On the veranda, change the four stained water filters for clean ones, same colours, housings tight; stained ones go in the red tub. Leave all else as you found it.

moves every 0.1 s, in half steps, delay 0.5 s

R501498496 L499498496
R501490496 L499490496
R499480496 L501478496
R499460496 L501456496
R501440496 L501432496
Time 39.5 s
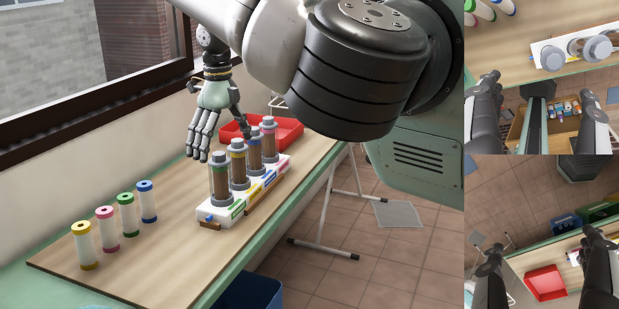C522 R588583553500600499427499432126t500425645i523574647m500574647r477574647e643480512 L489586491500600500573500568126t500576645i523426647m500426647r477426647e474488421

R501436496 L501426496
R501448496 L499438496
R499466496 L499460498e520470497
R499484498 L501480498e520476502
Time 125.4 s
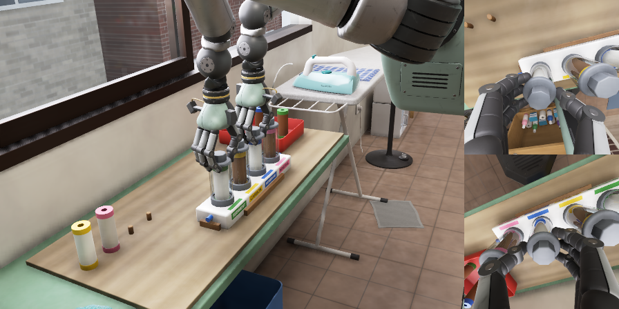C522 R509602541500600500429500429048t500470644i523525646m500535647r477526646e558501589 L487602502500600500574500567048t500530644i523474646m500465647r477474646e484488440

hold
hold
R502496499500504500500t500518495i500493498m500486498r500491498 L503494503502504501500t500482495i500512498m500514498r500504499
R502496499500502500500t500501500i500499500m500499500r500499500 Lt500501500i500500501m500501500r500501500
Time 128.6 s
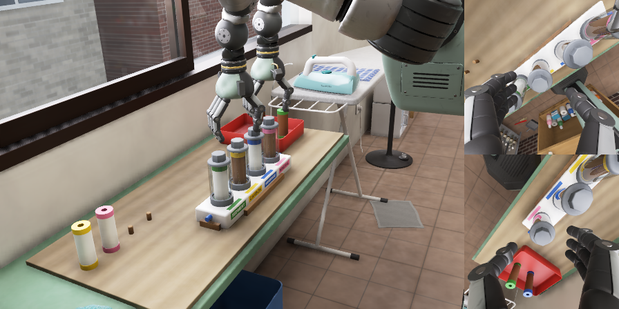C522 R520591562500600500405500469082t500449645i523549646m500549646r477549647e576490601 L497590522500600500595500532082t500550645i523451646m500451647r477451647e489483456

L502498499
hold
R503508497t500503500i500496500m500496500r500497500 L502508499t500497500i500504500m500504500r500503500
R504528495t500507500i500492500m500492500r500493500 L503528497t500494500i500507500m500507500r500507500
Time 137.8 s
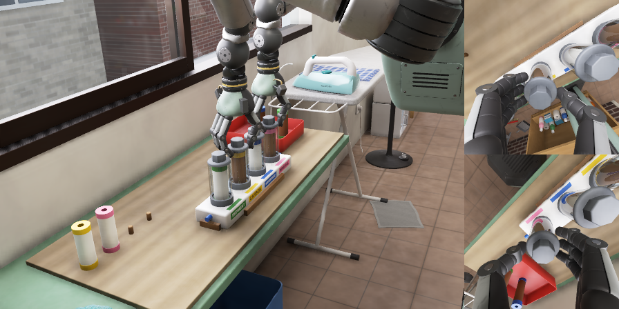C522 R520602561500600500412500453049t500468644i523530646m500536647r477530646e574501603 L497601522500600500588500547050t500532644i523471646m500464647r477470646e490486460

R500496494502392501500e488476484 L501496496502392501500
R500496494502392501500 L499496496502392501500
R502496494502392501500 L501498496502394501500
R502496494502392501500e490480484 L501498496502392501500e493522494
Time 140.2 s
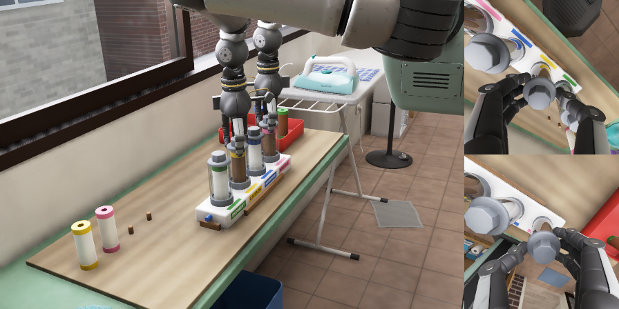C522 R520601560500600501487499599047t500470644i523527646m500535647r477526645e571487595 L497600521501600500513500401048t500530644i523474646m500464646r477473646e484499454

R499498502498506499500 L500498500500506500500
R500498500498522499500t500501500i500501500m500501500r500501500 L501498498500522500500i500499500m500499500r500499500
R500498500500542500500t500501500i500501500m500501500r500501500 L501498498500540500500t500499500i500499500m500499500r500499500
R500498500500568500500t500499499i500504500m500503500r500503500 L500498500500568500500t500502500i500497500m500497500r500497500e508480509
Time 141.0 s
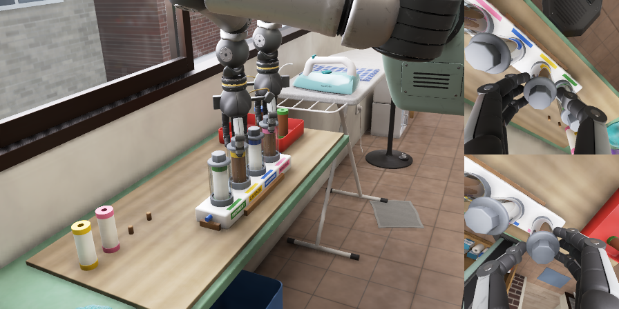C522 R520601560500600500492500600052t500467644i523528646m500536647r477527646e571487596 L497600521500600500508500400053t500533644i523472646m500463646r477471646e484499455

R502498499498602499500 L502498499499600502500r500499501
R502498499500600500500m500497500 L502500499500600500500m500503500e513474512
R501498498500600500500 L502498499500602500500m500503500
R501500498500602500500e499518504 L501498498500604500500m500503500
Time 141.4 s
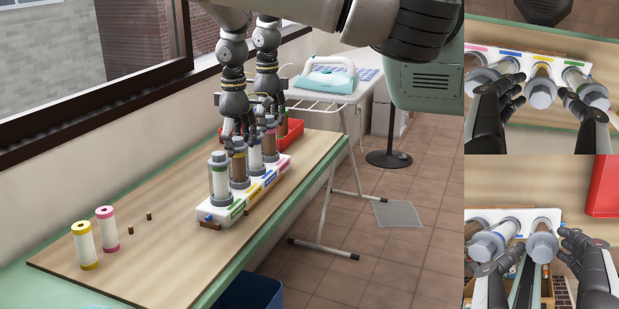C522 R520601561500600500551500586061t500463644i523535647m500542647r477535646e572491598 L496600521500600500449500414063t500538644i523464646m500457646r477464646e485495456

R502498499500602500500 L501498498500602500500
R502498499500602500500 L500498500500600500500
R502498499500602500500 L502500499500600500500e506492508
R502500499500602500500e493496494 L502498499500602500500
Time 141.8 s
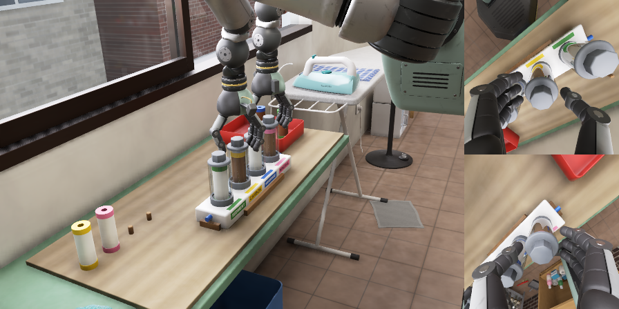C522 R520601561500600500596500528064t500459644i523538647m500541647r477539647e573496601 L497600521500600500404500471065t500541645i523461647m500458646r477461647e488489458

R501498498500600500500 L502498499500600500500e498504501
R501496496500600500500 L502498499502600501500
R503498497498602499500e499510502 L501500498500602500500e498504499
R502498499498600499500e497492495 L501498498500600500500
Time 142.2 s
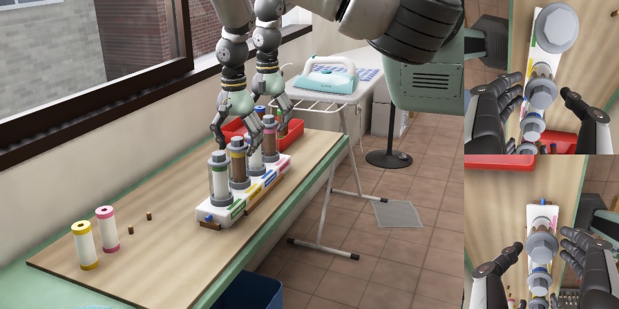C522 R520601561500600500589500454063t500459644i523538647m500539647r477539647e574500602 L497600521500600500411500546062t500541645i523461647m500461647r477461647e491484461

R502498499500602500500 L502498499500602500500e499504502
R502498499500602500500 L502498499500602500500e498506501
R503500497500598500500e497498497 L502500499500598500500e498506501
R501498498500580500500 L501500498500582500500e496508499
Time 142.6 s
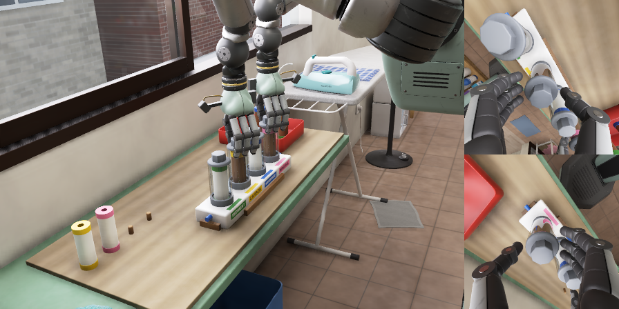C522 R520601561500600500532500405063t500459644i523538647m500539647r477539647e573501602 L497600522500600500468500595062t500541645i523461647m500461647r477461647e491483461

R501498498500560500500e497498497 L501498496500560500500
R502500499500534500500 L501498496502534501500
R502498499500512500500 L502498499
hold
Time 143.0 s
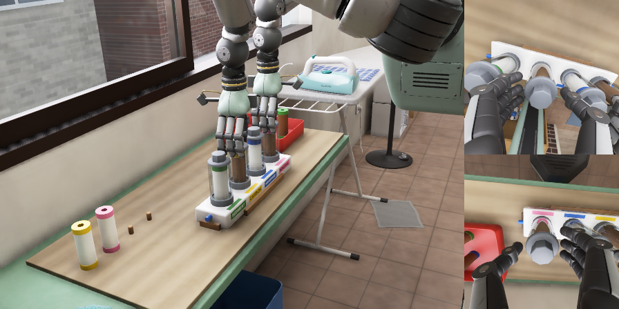C522 R520601561500600500458500409063t500459644i523538647m500539647r477539647e574501603 L497600522500600500542500591062t500541645i523461647m500461647r477461647e491483461

hold
R501498498500496500500t500502501i500498500m500498500r500498500 L502498499500496500500t500498500i500502500m500502500r500502500
R502498499500492500500t500505501i500495500m500495500r500495500 L502498499500492500500t500495500i500505500m500505500r500505500
R502498499500492500500t500509501i500491500m500492500r500491500 L502498499500492500500t500491500i500508500m500508500r500509500
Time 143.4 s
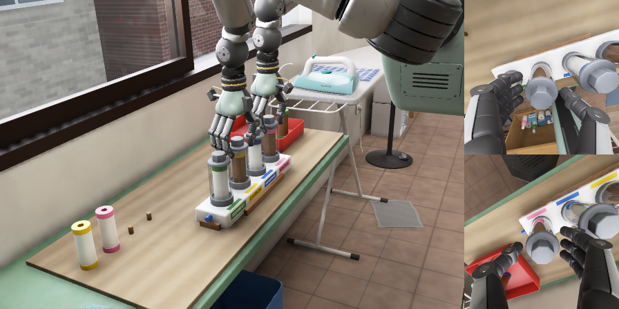C522 R520601561500600500422500438063t500459644i523538647m500539647r477539647e573500602 L497600522500600500578500562062t500541645i523461647m500461647r477461647e492483461

R502498499500492500500t500511500i500489500m500489500r500489500 L502498499500490500500t500489500i500511500m500511500r500511500
R502498499500474500500t500503500i500499500m500498500r500499500 L502498499500474500500t500497500i500501500m500501500r500501500
R502498499500450500500t500512496i500496498m500493498r500496498 L502498499500452500500t500488497i500504499m500507499r500504499
R502498499502422501500t500525491i500490497m500485496r500490497 L502498499500424500500t500475491i500510497m500515496r500510496
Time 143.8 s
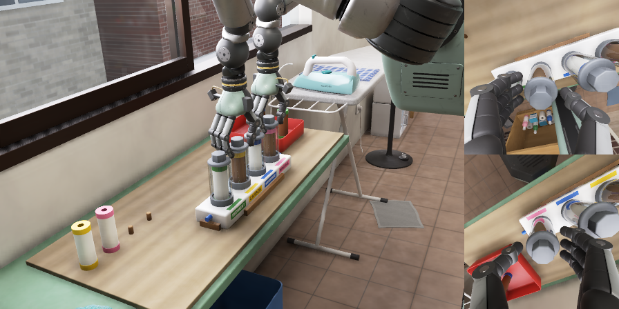C522 R520601561500600500422500438062t500459644i523538647m500539647r477539647e574500602 L497600522500600501578500563062t500541645i523461647m500461647r477462647e491483461

R501498498502402501500t500533486i500484495m500479494r500484495e493480489 L501498498500400500500t500466486i500516496m500522495r500516495
R499496496500392500500i500487497m500477495r500487497 L499498496500390500500t500469487m500523494
R499496496500390500500t500534486i500483496m500472494r500484496 L501496496500392500500t500466485i500516496m500528493r500519495
R500496494502388501500e493478489 L501496496500390500500t500466486
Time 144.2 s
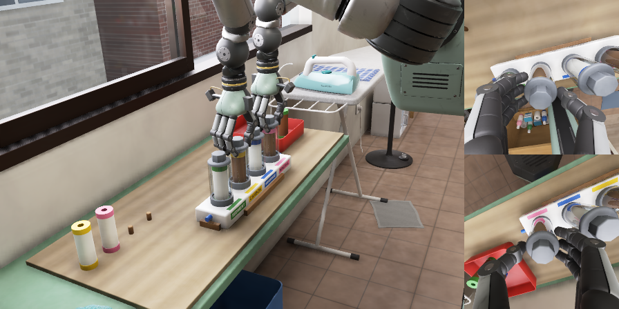C522 R520601561500600500429500429051t500466645i523529647m500535647r477530647e574499602 L497600522500600500570500571051t500534645i523470647m500465647r477471647e491484461

R500496494502388501500 L501498496502388501500m500528493r500518495
R500496494502388501500m500473493e491474483 L502496494502388501500e488522490
R502496494501390502500 L501496496502390501500
R502496494501390502500 L503498497500390500500
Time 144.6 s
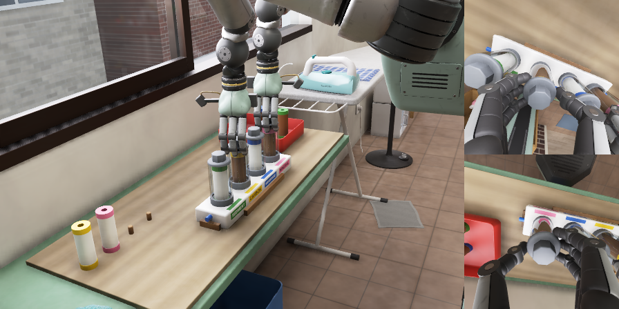C522 R520601561500600500489500401048t500470644i523526645m500535646r477526645e573496601 L497600522500600500511500599048t500530644i523473645m500464647r477472646e488489459

R502496494502390501500e489478482 L503498497500390500500
R501496496502390501500e492492491 L501498496502390501500e497510497
R501496496501390502500 L503498497502390501500e500500500
R503496497499390502500e500504500 L503496497500390500500e498502499
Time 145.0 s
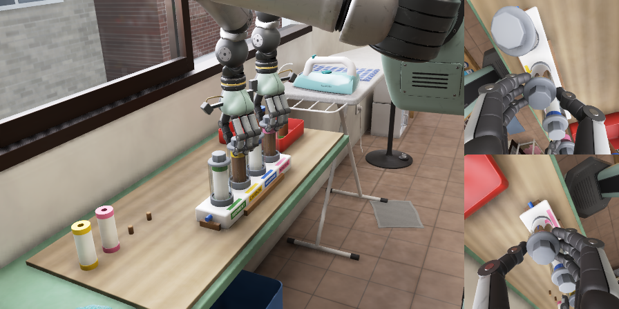C522 R519601561501600499566499425047t500470644i523526646m500535647r477525645e572491599 L496600522500600500434500575048t500530644i523474645m500464647r477473646e485495456

R504496495499388502500e499506502 L505496497500388500500e501498502
R503496497499390502500 L503498497500390500500
R505496497501388502500e501502502 L505496497500388500500e501496502
R505496497499392502500 L505496497500392500500e503494505
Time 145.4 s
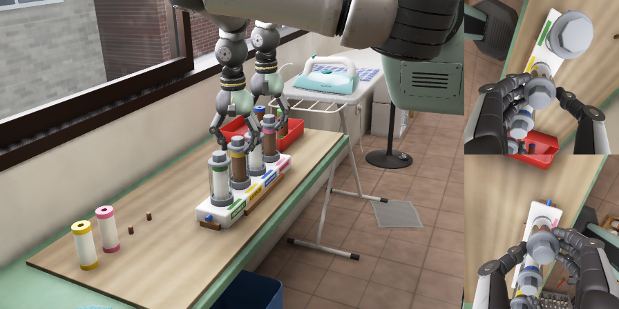C522 R519601561501600500600499497047t500470644i523526646m500535647r477525645e571488596 L496600521500600500400500502048t500530644i523474646m500464647r477473646e484499455

R504496499499392502500 L505496497499392502500
R502496499499412502500e503506505 L502496499499410502500e501500502
R502494499499436502500 L502496499500436500500e505488506
R502492499498466501500 L502494499500466500500
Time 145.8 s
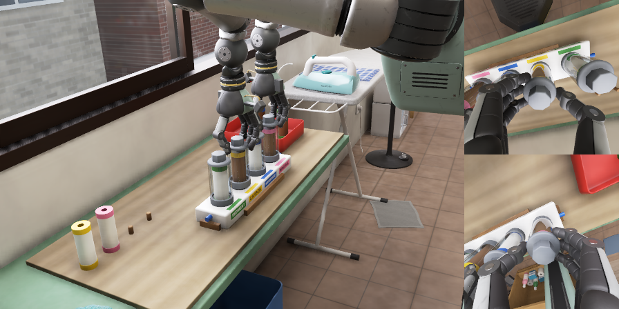C522 R519601560501600500569499573047t500470644i523525646m500535647r477525645e570487595 L496600521500600500431500427048t500530644i523474646m500464647r477473646e484500454

L503494497
R501496498498498499500 L501494496
R501496498
L501498498
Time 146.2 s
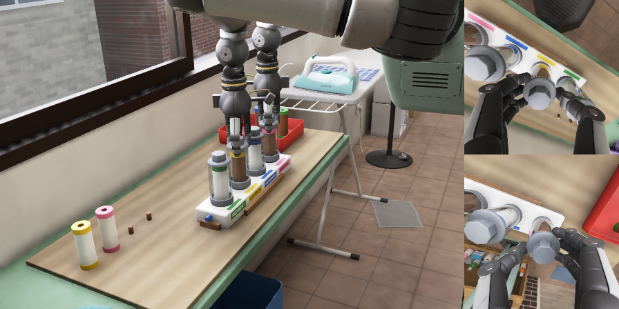C522 R520601560500600501501499600047t500470644i523526646m500535647r477525645e570487595 L497600521500600500499500400048t500530644i523474646m500464647r477473646e484499454

hold
R503496497 L502496499
R503486497 L502486499
R501468496 L501470496
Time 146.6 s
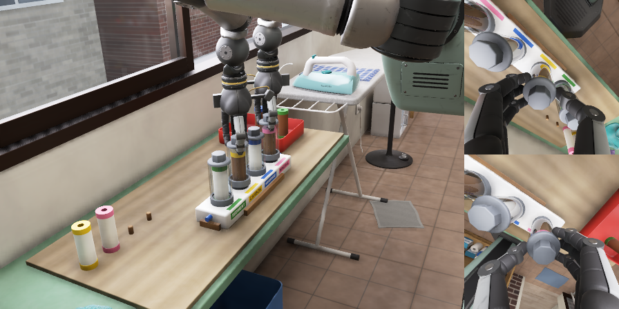C522 R520600560500600500486500599047t500470644i523526646m500535647r477525645e571486596 L497599521500600500514500401048t500530644i523474646m500464647r477473646e484498454

R501440496 L501442496e511456497
R502418499 L502418499e520430496
R504406499 L502404499
R502402501500504500500 L500402500500502500500
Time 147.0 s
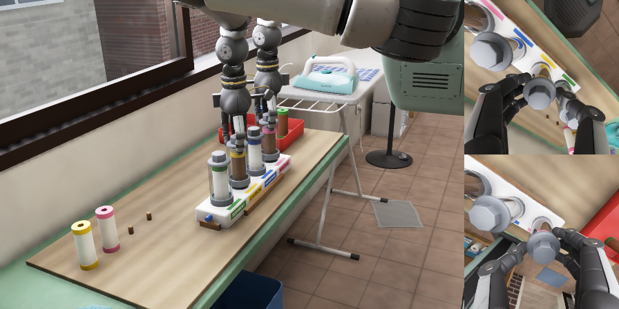C522 R520600560500600500486500599047t500470644i523526646m500535647r477525645e572486596 L497599521500600500514500401048t500530644i523474646m500464647r477473646e484498454

R478414510500518500500 L478416510500516500500
R451432525500534500500 L451432523498534499500
R423466540501544498500 L423466540498546499500
R406498549499548498500 L405498551500548500500
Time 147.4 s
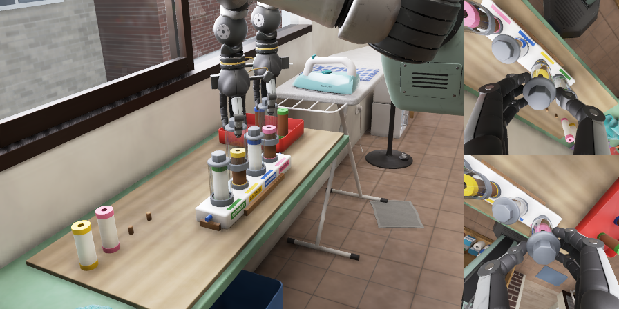C522 R520586560500600500486500599047t500470644i523526646m500535647r477525645e575480596 L497585521500600500514500401048t500530644i523474646m500464647r477473646e486488453

R415540546500542500500 L413540545500542500500
R435574535500534500500 L435572535500534500500
R468600517502520501500 L468600517501520502500
R493610504 L493610504e487562523
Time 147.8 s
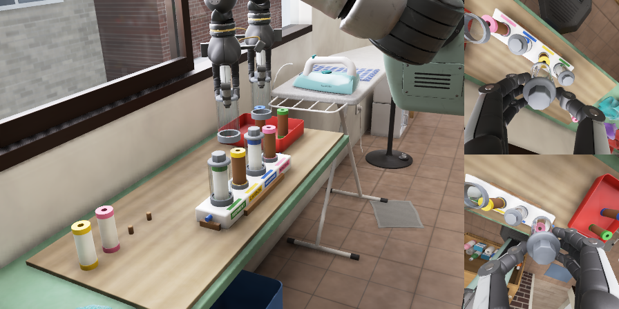C522 R513569564499600500503500600047t500470644i523526646m500535647r477525645e579472593 L490568524500600500497500400048t500530644i523474646m500464647r477473646e490478452

R505616497 L506616495
R506610495 L506608495
R503586497 L502586499
R501562498 L501564498500500500500
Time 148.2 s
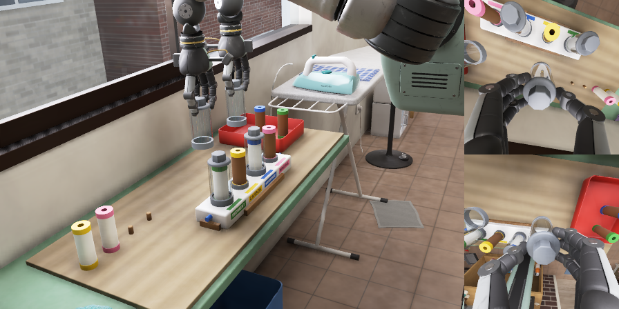C522 R496580573501600499532500595047t500470644i523526646m500535647r477525645e567480588 L473579534501600499469500405048t500530644i523474646m500464647r477473646e493484464

R500534500 L501536498
R505520497 L506522495
R505510497
hold
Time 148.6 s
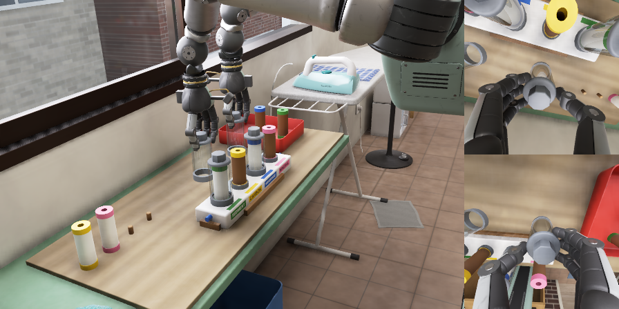C522 R496605573501600500532500595047t500470644i523526646m500535647r477525645e561494589 L472604534500600500468500405048t500530644i523474646m500464647r477473646e490497468

hold
L500500500
Rt500526492i500488497m500479496r500488497 Lt500474491i500511497m500522495r500513497
Rt500509498i500496499m500493499r500496499 Lt500491498i500504499m500508499r500505499
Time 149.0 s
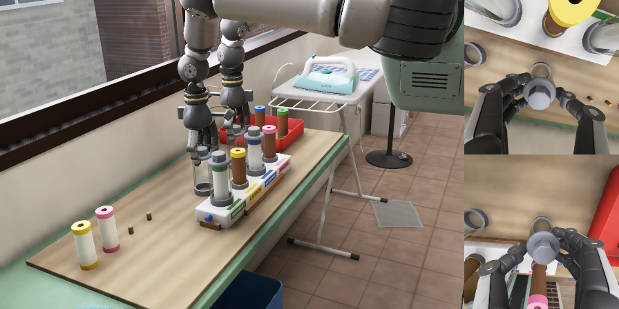C522 R496612573500600500532500595047t500470644i523526646m500535647r477525645e559501589 L472611534500600500468500405048t500530644i523474646m500464647r477473646e489504469

R502500499500502500500t500499500i500501500m500501500r500501500 L502500499500502500500t500501500i500499500m500499500r500499500
R502500501500504500500 L502500499500504500500
Ri500501500m500501500r500501500 Li500499500m500499500r500499500
R502500499500502500500t500500499i500501500m500501500r500501500 L502500499500502500500t500499500i500499500m500499500r500499500
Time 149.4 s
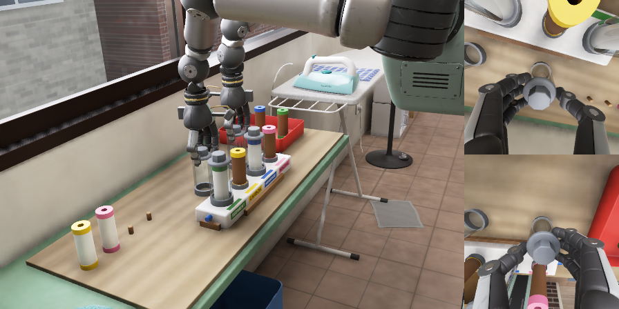C522 R496612573500600500532500595047t500470644i523526646m500535647r477525645e559501589 L472611534500600500468500405048t500530644i523474646m500464647r477473646e489504469

R502500499500504500500t500498500i500503500m500503500r500503500 L502500499500504500500t500502500i500497500m500497500r500497500
R502498499t500494500i500510500m500507500r500510500 L501498498t500507500i500490500m500493500r500491500
R502492499500502500500t500490501i500514501m500507500r500513501 L501494498500502500500t500510500i500487500m500492500r500488500
R502480499t500492501i500510501m500504500r500510501 L501480496t500508501i500491501m500496500r500492501
R502466499t500496501m500501500 L503466497t500504501
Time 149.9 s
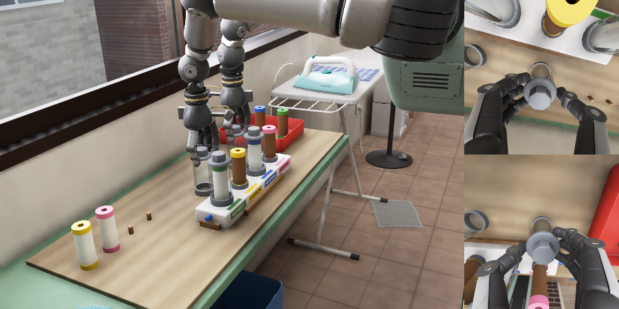C522 R495612573500600500534500594052t500467644i523527646m500536647r477527646e559501589 L472612534500600500466500406052t500533644i523473646m500463647r477471646e489504469

R501452498t500499500i500501500m500499500r500501500 L503452497m500502500
R503440497500506500500m500498500 L498444493500504500500m500503500e506464495
R510420495500530500500m500497500 L478450468500526500500m500503500
R518406489500560500500 L456462439500552500500m500503500
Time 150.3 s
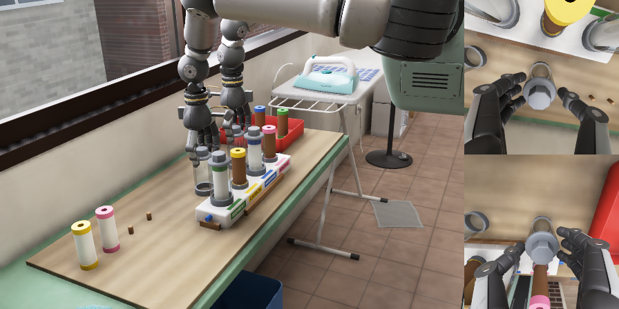C522 R496612573500600500536500593062t500462644i523535646m500542647r477535646e559501590 L472611534500600500464500407063t500538644i523465646m500457647r477464646e489504469

R535422475500586500500 L437478412500566500500e479482437
R553452464498602499500 L429490402500570500500e474502427
R562478460499610498500 L426498399500572500500e474514426
R566496459499610498500 L425500402500574500500e479518431
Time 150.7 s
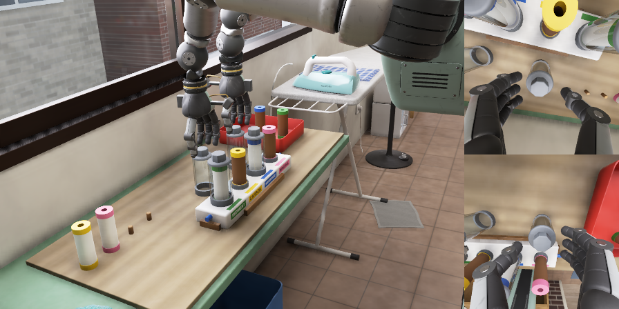C522 R496603573500600500538500593066t500458645i523540647m500542647r477540647e561496590 L472602534500600500463500407067t500542645i523460647m500457647r477460647e489498467

R561514462500606500500 L428500405499572502500e483520439
R556530467500604500500e511520514 L429500404499570502500e486518442
R541546475498584499500e498504499 L431498404500570500500e491518453
R525556485498562499500e489508495 L429500402498574499500e495518461
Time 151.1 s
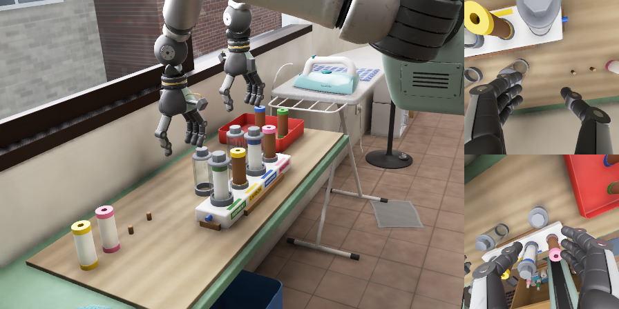C522 R503587569499600500583500556064t500458645i523540647m500540647r477540646e568490595 L460597517500600500427500432065t500542645i523460647m500459647r477460647e485493454

R511538493498534499500 L431512408499572502500e494522471
R504518499500514500500 L435526416499570502500e494532479
R502504501500504500500 L458538444499556502500e492544491
L483546472500536500500e493548504
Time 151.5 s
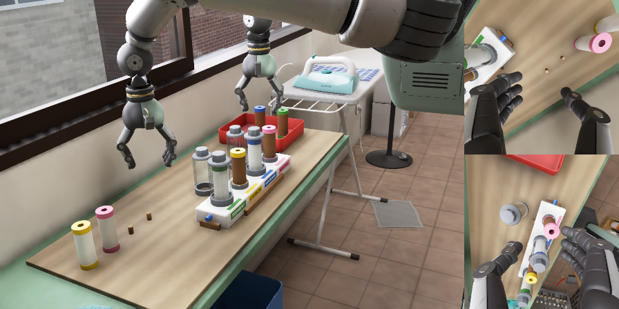C522 R515590561499600500598501481064t500458645i523540647m500540647r477540646e573494601 L443597497500600500402500479065t500542645i523460647m500460647r477460647e481496438

L497534491499518502500e495536509
L502514499499508502500
L504502501
L504498501
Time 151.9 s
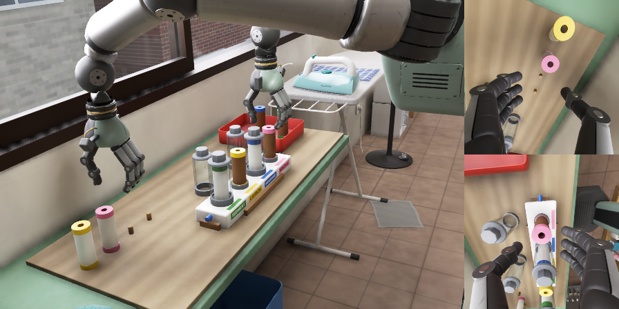C522 R518598559500600500588500452064t500458645i523540647m500540647r477540646e572496600 L428600477500600500405500532065t500542645i523460647m500460647r477460647e480500429

hold
hold
hold
hold
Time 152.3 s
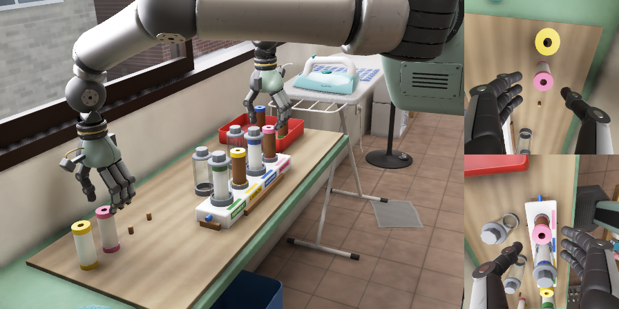C522 R518598559500600500587500452064t500458645i523540647m500540647r477540646e572496600 L425608473500600500412500548065t500542645i523460647m500460647r477460647e479507429

R504500501 L504496501
L506496502
R504500501
R504498501 L504498501
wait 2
R502516501t500503500i500497500m500497500r500497500 L498514501t500497500i500503500m500503500r500503500
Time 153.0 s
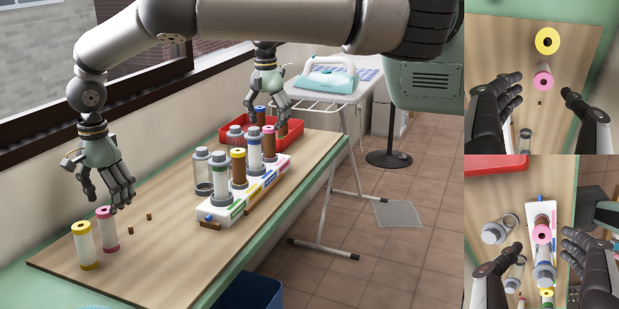C522 R518598559500600500588500452064t500458645i523540647m500540647r477540646e572496600 L425608473500600500412500548065t500542645i523460647m500460647r477460647e479507429

R501532502t500507500i500493500m500493500r500493500 L493532502t500494500i500507500m500507500r500507500
R499538502t500510500i500490500m500490500r500490500 L494538500t500490500i500510500m500510500r500510500
R499532502t500512500i500489500m500489500r500489500 L498532501t500489500i500511500m500511500r500511500
R502520501t500512500i500489500m500489500r500489500 L500520500t500488500i500511500m500511500r500511500
